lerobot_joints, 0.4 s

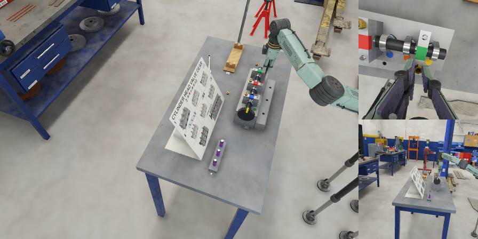R joints -49 115 83 83 -114 -99 -64, 766 32 179, 0 1 -100, 43 -90 -1, 12. Torso joints 602. Base. Camera 499 1117 1107, 38 -47 -80, -80 -60 -3
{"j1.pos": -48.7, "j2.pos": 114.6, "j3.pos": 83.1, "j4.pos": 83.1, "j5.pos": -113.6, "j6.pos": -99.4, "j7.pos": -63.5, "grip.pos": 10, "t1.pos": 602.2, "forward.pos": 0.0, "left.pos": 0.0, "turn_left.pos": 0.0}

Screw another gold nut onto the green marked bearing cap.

{"j1.pos": -48.2, "j2.pos": 110.1, "j3.pos": 78.3, "j4.pos": 83.3, "j5.pos": -109.1, "j6.pos": -103.4, "j7.pos": -15.6, "grip.pos": 6, "t1.pos": 602.8, "forward.pos": 0.0, "left.pos": -0.1, "turn_left.pos": 0.0}
